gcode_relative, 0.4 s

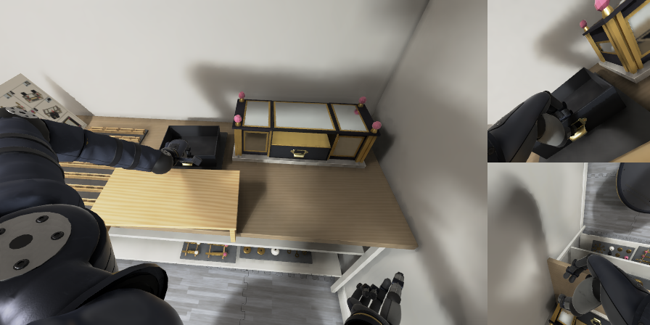R 399 -139 175, 99 -16 3, 0 -14 -99, 30, tips 15 24 124, 24 69 125, 6 69 125, -10 40 66, -21 39 59. L 505 573 58, 29 18 -94, -80 -49 -34, 0, tips 15 -37 124, 22 -53 125, 6 -52 126, -10 -40 61, -21 -40 55. Base. Head 34 46. Camera 117 45 672, 58 38 -72, 55 -83 0

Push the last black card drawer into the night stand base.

T1 G91 G1 X0.0 Y0.0 Z0.0 A0.0 B0.0 C0.0 S30.1
T2 G91 G1 X-0.8 Y-0.2 Z8.1 A0.3 B-0.3 C0.5 S0.0
T2 M100 (middle) 0.1 1.6 -0.5
T2 M100 (ring) 0.2 -0.8 -4.2
T2 M100 (little) -0.9 -0.6 -2.5
